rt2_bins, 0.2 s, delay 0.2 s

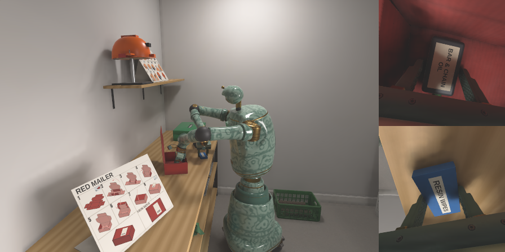R 353 -162 18, 3 -34 -94, 100 9 0, 56. L 579 59 23, 35 0 -94, 2 -100 1, 67. Base. Camera 562 1564 668, -6 -97 -23, -100 7 -3

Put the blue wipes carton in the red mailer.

0 128 129 144 128 128 128 148 128 128 156 128 128 128 99 128 128 128
